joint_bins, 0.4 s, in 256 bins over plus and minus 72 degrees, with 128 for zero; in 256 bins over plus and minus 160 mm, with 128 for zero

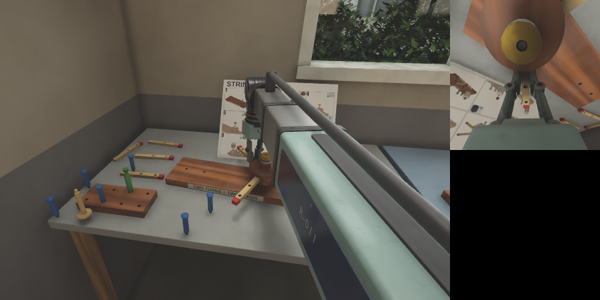R joints 77 90 113 116 0 -89 159, 199 -674 74, 0 0 -100, 84 55 0, 15. Torso joints 558. Base. Camera 192 23 494, 13 -86 -49, -99 -15 0

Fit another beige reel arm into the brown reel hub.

128 129 128 128 128 127 128 72 128 128 128 128
